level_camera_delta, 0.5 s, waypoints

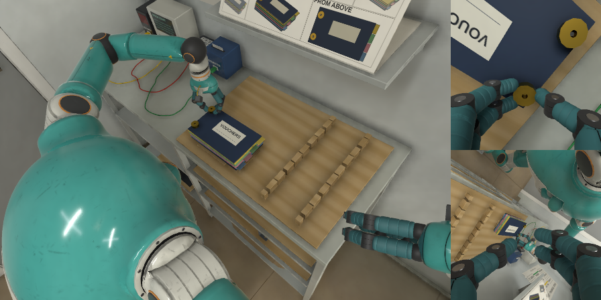R 127 422 147, -64 60 48, -74 -66 -16, 19, tips 0 -19 145, 12 18 146, -12 18 147. L -165 711 689, 0 100 0, -98 0 21, 17, tips 0 18 145, 12 -16 145, -12 -16 146. Base. Camera 786, -13 81 58, 99 16 0

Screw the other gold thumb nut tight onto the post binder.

R500500500500500500501t500499500i500500500m500500500 L502498499500431499504t500503500i500498501m500498500 B500500500
